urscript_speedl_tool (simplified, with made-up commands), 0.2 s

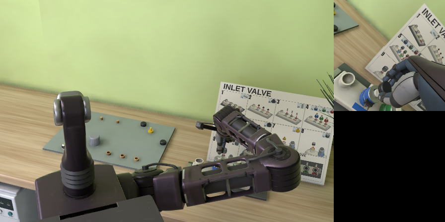R 215 742 1026, 0 100 0, 28 0 96, 19, tips 12 23 104, 20 53 105, 5 54 104, -8 35 47, -18 35 43. Base. Camera 877, 2 51 86, 100 -5 0

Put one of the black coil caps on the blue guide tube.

speedl(in_tool([-0.011, -0.010, 0.046, 0.00, -0.03, 0.02]), a=5)
rq_move(245)
set_thumb([0.000, 0.000, 0.000])
set_index([0.000, 0.000, 0.000])
set_middle([0.000, 0.000, 0.000])
set_ring([0.000, 0.000, 0.000])
set_little([0.000, 0.000, 0.000])
set_base([0.000, 0.000, 0.00])
